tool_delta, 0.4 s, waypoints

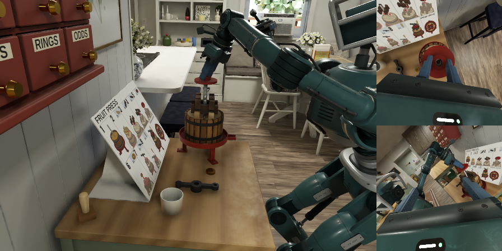R 300 105 1268, -38 7 -92, -83 41 37, 110. L 70 234 1004, -34 91 25, 59 0 81, 33. Base. Camera 550, 1 40 92, 100 -2 0

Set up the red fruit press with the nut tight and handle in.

R500500500 L486501529500500500467 B500500500
